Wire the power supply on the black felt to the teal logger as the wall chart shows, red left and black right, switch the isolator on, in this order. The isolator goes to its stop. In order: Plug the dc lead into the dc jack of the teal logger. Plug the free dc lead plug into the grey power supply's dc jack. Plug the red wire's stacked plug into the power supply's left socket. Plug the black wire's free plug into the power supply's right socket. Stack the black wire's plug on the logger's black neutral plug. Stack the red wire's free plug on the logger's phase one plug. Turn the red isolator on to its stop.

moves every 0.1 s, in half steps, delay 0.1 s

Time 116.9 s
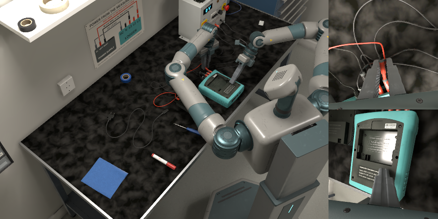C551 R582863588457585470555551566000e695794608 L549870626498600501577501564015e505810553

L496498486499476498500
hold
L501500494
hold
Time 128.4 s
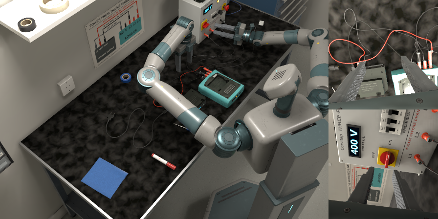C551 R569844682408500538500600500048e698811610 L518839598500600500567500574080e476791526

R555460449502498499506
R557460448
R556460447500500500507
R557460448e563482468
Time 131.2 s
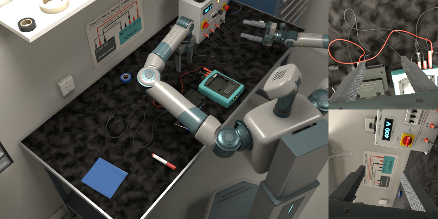C551 R601823655407500538500600500081e736806588 L518839598500600500567500574080e476791526

hold
hold
hold
hold
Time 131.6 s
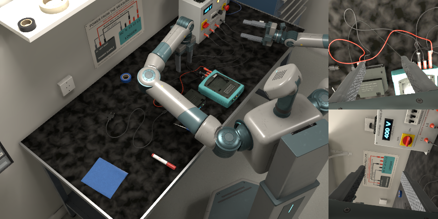C551 R601823655407500538500600500081e736806588 L518839598500600500567500574080e476791526

done
